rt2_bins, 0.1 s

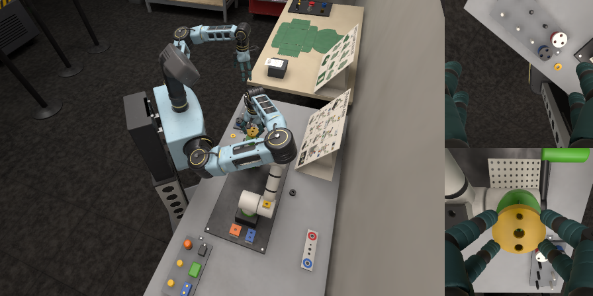R 355 -25 985, 0 0 -100, -78 63 0, 41, tips 19 -28 131, 19 29 131, -19 29 131, -19 -29 131. L 438 326 1061, 0 0 -100, 0 -100 0, 112, tips 19 66 131, 19 -66 131, -19 -66 131, -19 66 131. Base. Camera 18 -739 1896, 15 59 -80, 95 -32 -6

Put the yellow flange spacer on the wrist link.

0 128 128 126 128 128 128 195 128 128 128 128 128 128 128 128 128 128 128 128 128 128 128 128 128 128 0 128 128 128 128 128 128 128 128 128 128 128 128 128 128 128
